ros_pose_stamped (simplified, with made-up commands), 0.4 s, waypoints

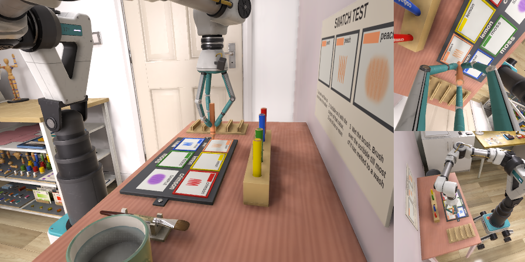R 550 5 833, -5 0 -100, -100 -2 5, 9, tips 0 -11 199, 10 5 199, -10 5 199. Camera 732 -633 1024, -33 89 -31, 95 32 -7
pose: {position: {x: 0.5502, y: 0.0048, z: 0.8334}, orientation: {x: 0.715, y: -0.699, z: -0.019, w: 0.017}}
gripper: {position: 0.0092}
thumb: {thumb_x: 0.0000, thumb_y: -0.0110, thumb_z: 0.1988}
index: {index_x: 0.0095, index_y: 0.0051, index_z: 0.1988}
middle: {middle_x: -0.0099, middle_y: 0.0054, middle_z: 0.1992}

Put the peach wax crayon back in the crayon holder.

pose: {position: {x: 0.6095, y: -0.0464, z: 0.8807}, orientation: {x: 0.712, y: -0.697, z: 0.052, w: -0.066}}
gripper: {position: 0.0176}
thumb: {thumb_x: 0.0000, thumb_y: 0.0087, thumb_z: 0.1910}
index: {index_x: -0.0157, index_y: -0.0088, index_z: 0.1867}
middle: {middle_x: 0.0159, middle_y: -0.0114, middle_z: 0.1854}
